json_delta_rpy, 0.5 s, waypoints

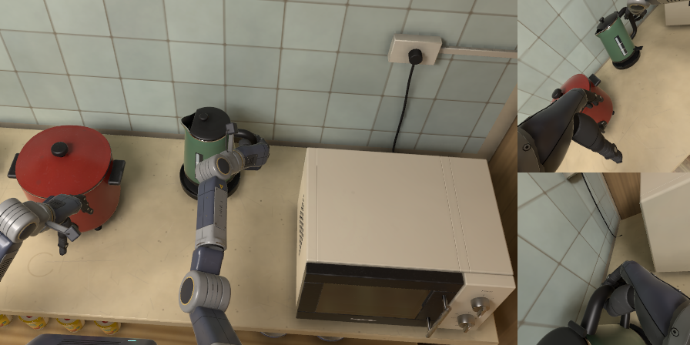R 849 -188 183, 89 14 -44, 5 -98 -20, 0, tips 11 41 122, 20 48 124, 5 50 123, -13 68 121, -29 71 109. L 505 209 216, 0 -1 -100, -96 26 0, 96, tips 15 12 123, 21 -106 124, 4 -106 125, -13 -107 122, -28 -104 102. Camera -155 -216 1380, 60 0 -80, 6 -100 4

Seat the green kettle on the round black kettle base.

{"right": {"position": {"x": 2.8, "y": 0.4, "z": 6.0}, "rotation": {"roll": 3.5, "pitch": -0.1, "yaw": 0.0}, "thumb": {"thumb_x": 17.3, "thumb_y": 30.4, "thumb_z": -16.4}, "index": {"index_x": 0.2, "index_y": -9.0, "index_z": -4.2}, "middle": {"middle_x": -0.4, "middle_y": -6.0, "middle_z": -3.6}, "ring": {"ring_x": 0.2, "ring_y": -8.8, "ring_z": -2.2}, "little": {"little_x": -4.1, "little_y": -9.5, "little_z": -1.0}}, "left": {"position": {"x": -1.4, "y": 0.1, "z": 0.5}, "rotation": {"roll": 0.0, "pitch": -0.1, "yaw": 0.0}}}
